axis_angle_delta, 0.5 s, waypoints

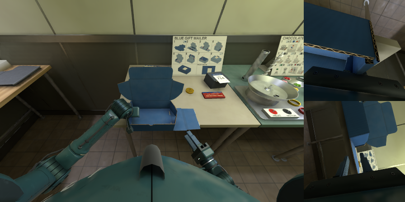R 366 -182 5, 91 42 2, -1 -1 100, 33. L 485 116 20, 51 1 -86, -2 100 0, 9. Base. Head 0 46. Camera 110 0 515, 70 0 -72, 0 -100 0

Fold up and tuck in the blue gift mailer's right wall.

right position: 2.0 0.7 -0.2
left position: 0.0 0.0 -0.1; rotation: 0.13 -0.93 0.34 0.3; gripper: 0.0
base: 0.0 0.0 0.0
